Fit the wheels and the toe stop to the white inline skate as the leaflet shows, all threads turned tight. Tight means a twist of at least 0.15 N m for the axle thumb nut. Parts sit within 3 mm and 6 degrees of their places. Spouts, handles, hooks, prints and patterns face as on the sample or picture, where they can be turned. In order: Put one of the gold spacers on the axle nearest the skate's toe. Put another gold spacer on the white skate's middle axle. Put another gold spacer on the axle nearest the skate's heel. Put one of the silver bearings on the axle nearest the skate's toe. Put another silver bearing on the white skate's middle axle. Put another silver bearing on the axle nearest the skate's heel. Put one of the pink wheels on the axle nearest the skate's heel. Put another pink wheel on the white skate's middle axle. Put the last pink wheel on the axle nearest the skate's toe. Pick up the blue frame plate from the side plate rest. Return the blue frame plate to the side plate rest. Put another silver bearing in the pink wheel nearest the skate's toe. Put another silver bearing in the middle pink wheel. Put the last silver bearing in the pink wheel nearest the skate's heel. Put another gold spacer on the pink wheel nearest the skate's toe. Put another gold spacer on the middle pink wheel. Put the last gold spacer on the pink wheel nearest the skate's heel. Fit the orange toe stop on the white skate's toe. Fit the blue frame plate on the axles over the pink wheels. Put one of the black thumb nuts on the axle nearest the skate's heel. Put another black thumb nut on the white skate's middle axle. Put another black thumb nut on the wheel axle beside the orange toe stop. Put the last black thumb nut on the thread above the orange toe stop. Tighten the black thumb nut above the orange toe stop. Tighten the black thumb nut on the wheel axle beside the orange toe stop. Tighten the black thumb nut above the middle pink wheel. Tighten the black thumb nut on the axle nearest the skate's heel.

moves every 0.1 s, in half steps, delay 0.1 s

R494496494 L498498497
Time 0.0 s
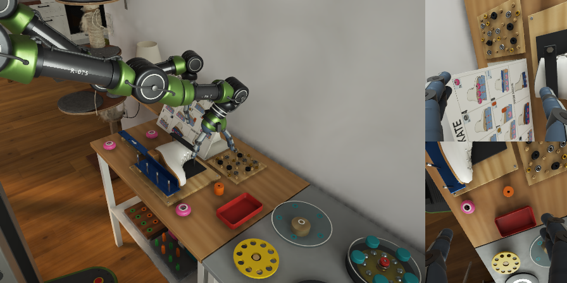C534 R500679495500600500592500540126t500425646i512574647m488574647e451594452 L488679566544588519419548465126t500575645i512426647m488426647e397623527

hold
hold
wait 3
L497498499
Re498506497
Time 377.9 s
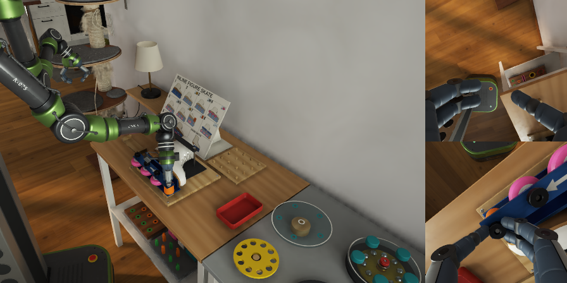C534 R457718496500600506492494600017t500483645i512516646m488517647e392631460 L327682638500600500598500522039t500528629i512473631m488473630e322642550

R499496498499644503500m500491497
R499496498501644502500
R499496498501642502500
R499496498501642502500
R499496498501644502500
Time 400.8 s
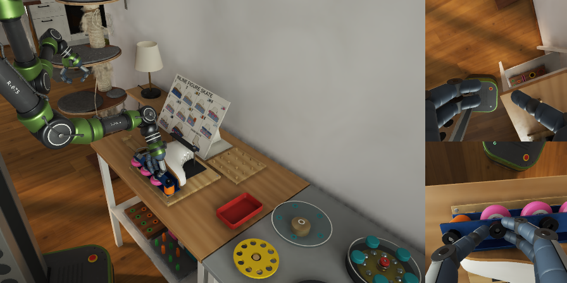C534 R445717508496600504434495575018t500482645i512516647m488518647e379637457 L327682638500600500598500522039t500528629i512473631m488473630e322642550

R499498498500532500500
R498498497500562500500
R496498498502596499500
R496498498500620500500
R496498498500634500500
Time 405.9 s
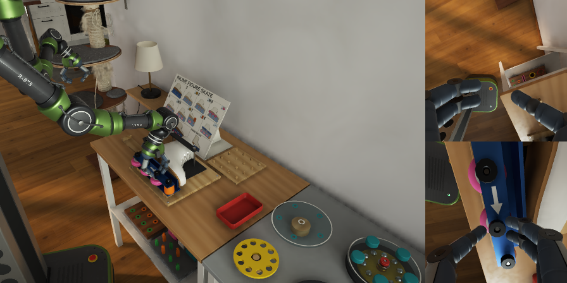C534 R444717508505600504574494567028t500477646i512522647m488522647e393629464 L327682638500600500598500522039t500528629i512473631m488473630e322642550

R500498496497350499500
R501498494497350499500
R501498497499350498500
R501500497499350498500
R500500496497382499500
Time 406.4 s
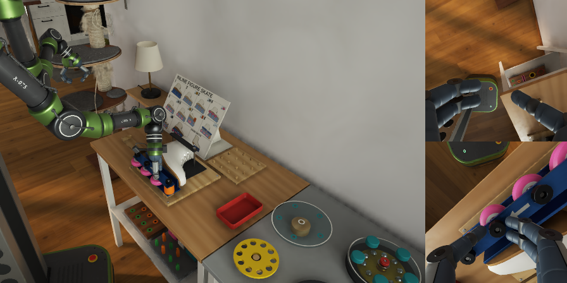C534 R445717508499600506480493598028t500477646i512522647m488522647e385633462 L327682638500600500598500522039t500528629i512473631m488473630e322642550

R500498496497428499500
R499498498499468498500
hold
hold
hold
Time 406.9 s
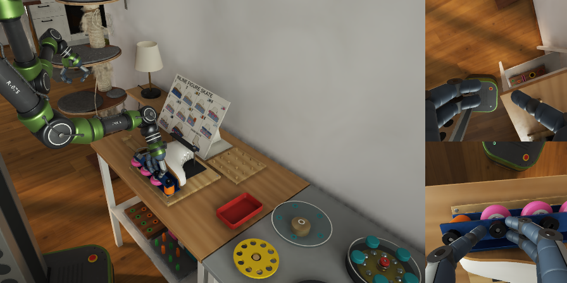C534 R445717508496600504434495575028t500477646i512522647m488522647e379637457 L327682638500600500598500522039t500528629i512473631m488473630e322642550

Rt500506500i500493500m500495500
hold
Rt500506500i500493500m500495500
Rt500501500i500498499m500494500
Rt500504498i500495498m500497499
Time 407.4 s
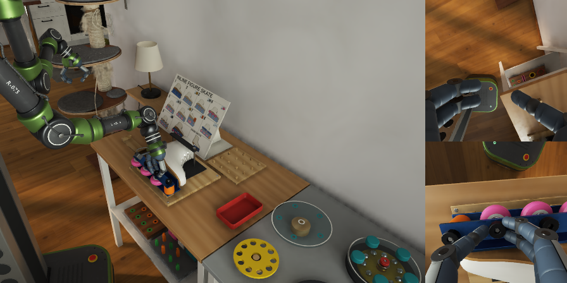C534 R445717508497600504434495575019t500481646i512517648m488518647e379637457 L327682638500600500598500522039t500528629i512473631m488473630e322642550

Rt500508497i500493497m500494498
Rt500510496i500492497m500494497
Rt500508497i500493498
R498498497500508500500
R498498497500532500500
R498498497500562500500
R498498497500596500500
R496498498500620500500
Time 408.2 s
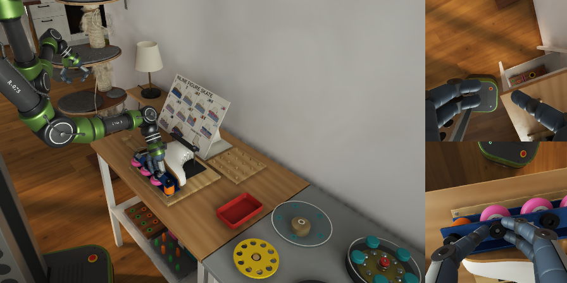C534 R444717508497600505450494586017t500483645i512516647m488518647e382635460 L327682638500600500598500522039t500528629i512473631m488473630e322642550

R496498498500634500500t500508497
R496498498500640500500t500509497i500492497m500493498
R498498497498642501500t500511496i500491497m500492497
R498498497498644501500
R499498498499644503500
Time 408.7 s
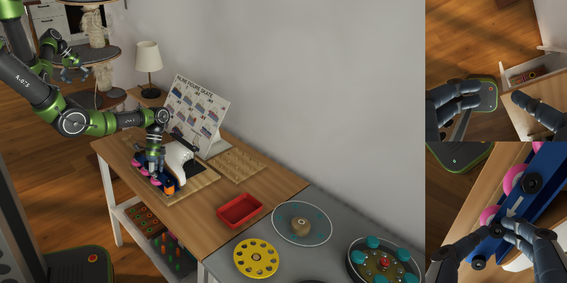C534 R444718508503600506529494596017t500483645i512516647m488517646e390630465 L327682638500600500598500522039t500528629i512473631m488473630e322642550

R499498498501644502500
R499498498501644502500
R499498498501644502500
R499498498501646502500
R499498498501646502500
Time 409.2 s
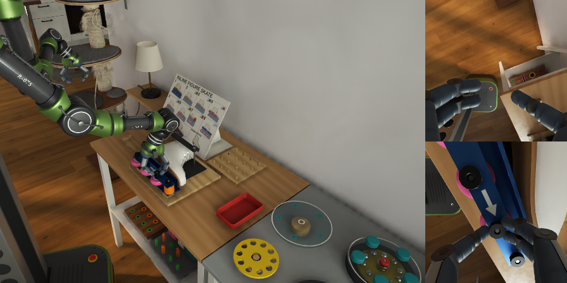C534 R444718509506600500598494519017t500483645i512516647m488517646e394630461 L327682638500600500598500522039t500528629i512473631m488473630e322642550

R499498498501646502500
R501498497503644501500
R501498497502644499500
R501498497502646499500
R501498497502646499500
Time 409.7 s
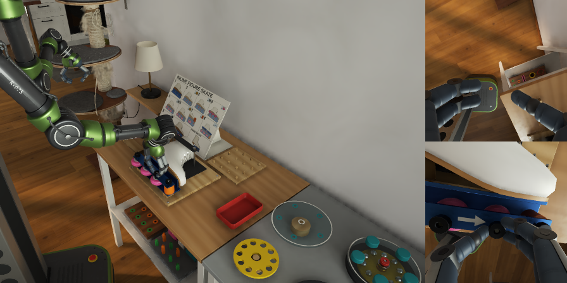C534 R444718509504600495577494436017t500482645i512515647m488516646e387635453 L327682638500600500598500522039t500528629i512473631m488473630e322642550

R500498496502646499500
R500498496502644499500
R500498496503644498500
R500498496502638496500
R500498496502628496500
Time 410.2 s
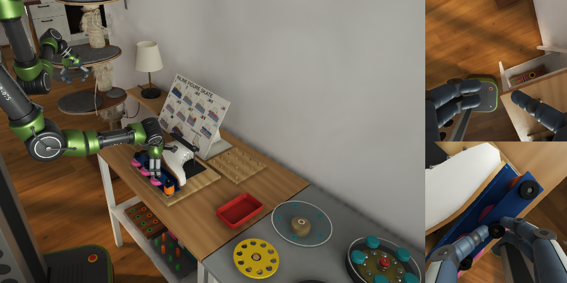C534 R445718509497600493478493403017t500482645i512515647m488516646e373641445 L327682638500600500598500522039t500528629i512473631m488473630e322642550

R499498498502592496500i500493497m500495498
R499498498502554496500
hold
hold
hold
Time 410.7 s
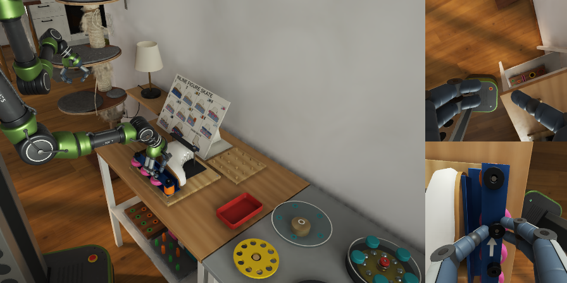C534 R445718509495600496434494425017t500482645i512515647m488516646e370641444 L327682638500600500598500522039t500528629i512473631m488473630e322642550

hold
hold
R498496497500496500500t500506498i500496499m500496499
R498496497500484500500t500501500i500499500m500499500
R496496498500452500500t500499500i500501500m500501500
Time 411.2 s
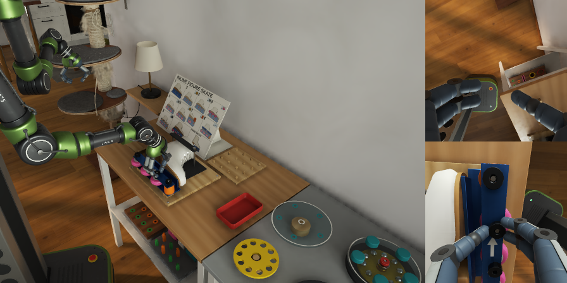C534 R445718509496600496434494425017t500482645i512515647m488517646e370641444 L327682638500600500598500522039t500528629i512473631m488473630e322642550

R497494499500416500500t500498500i500502500m500503500
R497496499500384500500t500497500i500504500m500504500
R497496499503366501500
R497498499503356501500m500501500
R498496501503350501500t500499499
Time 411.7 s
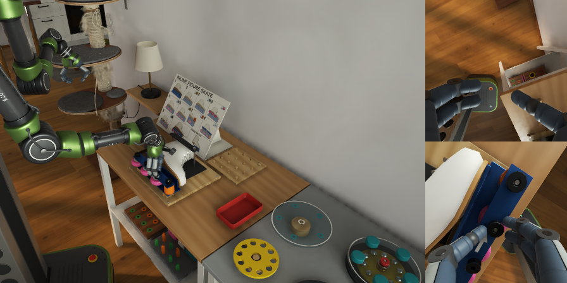C534 R444717508498600493483493402025t500478646i512519647m488520646e374640445 L327682638500600500598500522039t500528629i512473631m488473630e322642550

R497498499503350501500t500500499
R497496499503348501500i500502500m500501500
R496498498501350502500i500502499
R495496496501350502500
R495498496499350503500
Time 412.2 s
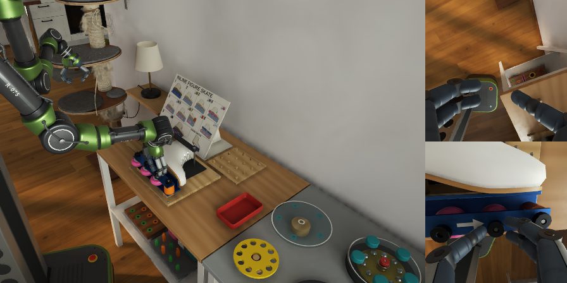C534 R444717509505600496576493435027t500477645i512521647m488521646e386636453 L327682638500600500598500522039t500528629i512473631m488473630e322642550

R497496495499350503500
R497496495499350503500
R497496495499350503500
R497498495499350503500
R500498496498350501500
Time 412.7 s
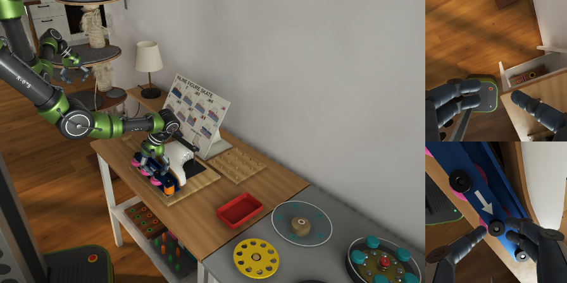C534 R444717508506600502594493532027t500477645i512522646m488521646e394630462 L327682638500600500598500522039t500528629i512473631m488473630e322642550

R500498496498350501500
R500498496498350501500
R500498496497350499500
R501500494497350499500
R502500496499350498500
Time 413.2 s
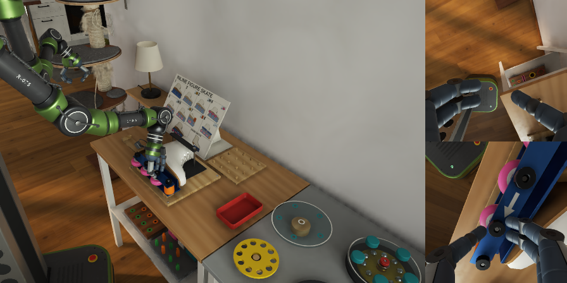C534 R444717508501600506521493598027t500477645i512522646m488521646e389631465 L327682638500600500598500522039t500528629i512473631m488473630e322642550

R501500497499352498500
R498500497497384499500
R498500497497428499500
hold
hold
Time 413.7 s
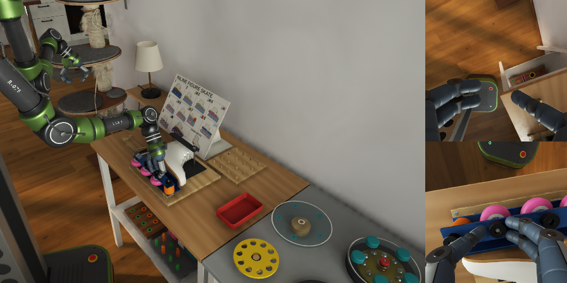C534 R445717508496600504436494576027t500477645i512522646m488521646e379636458 L327682638500600500598500522039t500528629i512473631m488473630e322642550

hold
hold
Rt500504500i500496500m500496500
hold
Ri500496500m500496500
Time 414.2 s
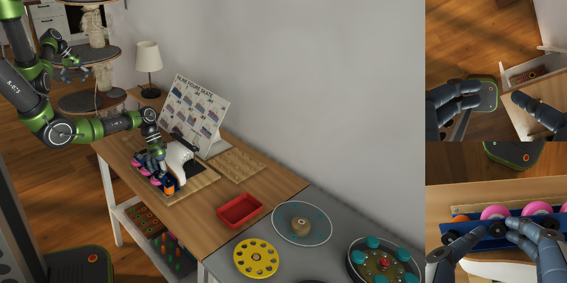C534 R445718508496600504434495575026t500478645i512521646m488521646e379637458 L327682638500600500598500522039t500528629i512473631m488473630e322642550

Rt500504500i500496500m500496500
Ri500496500m500501500
Rt500499500i500499500m500501500
Rt500507497i500494498m500492497
Rt500519491i500485494m500483494
Rt500522490i500483493m500482493
hold
R499498498502508499500i500483493m500482493
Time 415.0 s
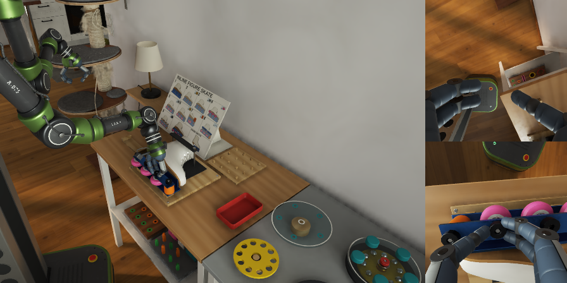C534 R445718508496600504434495575016t500484644i512516646m488517646e379637458 L327682638500600500598500522039t500528629i512473631m488473630e322642550

R498498497502532499500
R498498497500564500500t500521490i500482493m500481493
R496498498500600500500i500482492m500481492
R496498498500626500500t500522489i500481492m500480492
R496498498500640500500t500523488
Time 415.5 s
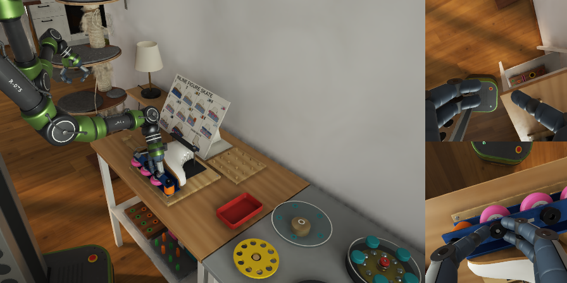C534 R445718508498600506457494590015t500484644i512516646m488517646e382635460 L327682638500600500598500522039t500528629i512473631m488473630e322642550

R496498498498646501500t500526486i500478490m500478490
R497496499498650501500t500527485i500477489m500476489
R497496499498650501500
R499496498498650501500
R500496500501650502500
